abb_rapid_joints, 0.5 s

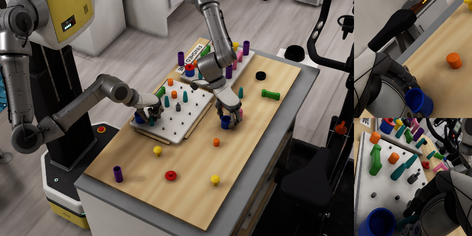R joints 23 40 -52 129 30 -66 15, 490 -82 892, 8 0 -100, 56 83 4, 9, tips 16 34 134, 25 58 135, 7 59 135, -11 46 60. L joints 71 33 -85 65 -124 41 -130, 738 62 865, 0 0 -100, -97 26 0, 35, tips 14 -24 134, 26 -75 136, 7 -74 135, -11 -47 60. Torso joints 805. Base. Camera 1244 -1077 2190, -37 58 -72, 87 50 -5
T_ROB_R: MoveAbsJ [22.8,40.3,-51.6,128.8,29.9,-66.3,15.0], vmax, fine, tool0;
T_ROB_R: g_MoveTo 9.0;
T_ROB_R: Set_thumb [15.8,33.6,134.0];
T_ROB_R: Set_index [25.1,58.5,135.2];
T_ROB_R: Set_middle [6.9,59.2,134.5];
T_ROB_R: Set_ring [-10.8,46.2,60.0];
T_ROB_L: MoveAbsJ [71.4,32.9,-84.6,65.3,-124.3,41.0,-130.4], vmax, fine, tool0;
T_ROB_L: g_MoveTo 34.7;
T_ROB_L: Set_thumb [14.2,-23.8,134.0];
T_ROB_L: Set_index [26.2,-74.9,135.7];
T_ROB_L: Set_middle [6.9,-74.4,135.4];
T_ROB_L: Set_ring [-10.9,-46.9,60.2];
Set_torso [805.3];
Set_base [0.0,0.0,0.0];

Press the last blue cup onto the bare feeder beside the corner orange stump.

T_ROB_R: MoveAbsJ [21.9,40.0,-52.3,126.7,29.3,-64.5,14.0], vmax, fine, tool0;
T_ROB_R: g_MoveTo 0.0;
T_ROB_R: Set_thumb [17.8,56.6,126.2];
T_ROB_R: Set_index [23.1,49.0,131.2];
T_ROB_R: Set_middle [5.8,48.7,129.6];
T_ROB_R: Set_ring [-10.8,46.1,60.3];
T_ROB_L: MoveAbsJ [71.3,32.6,-84.6,64.4,-123.6,40.8,-131.3], vmax, fine, tool0;
T_ROB_L: g_MoveTo 19.7;
T_ROB_L: Set_thumb [15.3,-37.1,131.6];
T_ROB_L: Set_index [25.0,-67.1,134.1];
T_ROB_L: Set_middle [6.8,-68.3,133.8];
T_ROB_L: Set_ring [-10.9,-47.0,60.2];
Set_torso [804.3];
Set_base [0.0,0.1,0.0];
